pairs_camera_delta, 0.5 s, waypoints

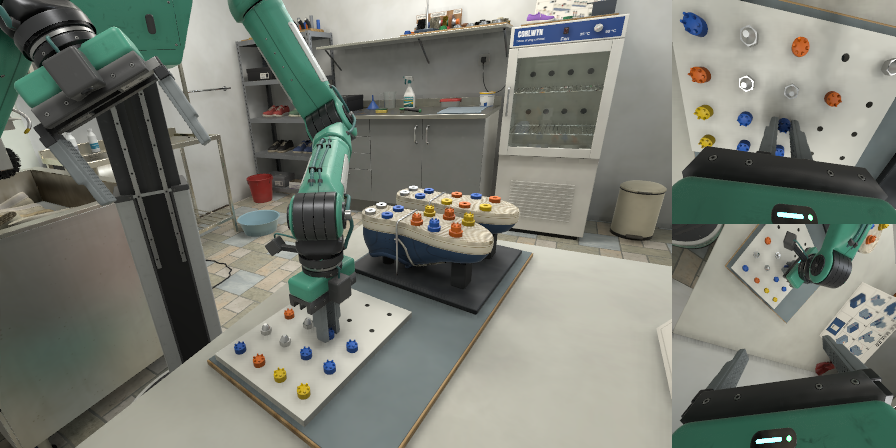R -199 -65 389, 52 82 23, 83 -56 10, 110. L -13 180 614, 7 92 38, 64 -33 69, 17. Base. Camera 439, -7 -92 -38

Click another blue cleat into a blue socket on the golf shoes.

R: position x=+0 y=+0 z=+0 | L: position x=+15 y=-78 z=+4 rotation rx=+0.0 ry=+0.0 rz=-0.1 grip=-17 | base forward=+0 left=+0 turn_left=+0.0
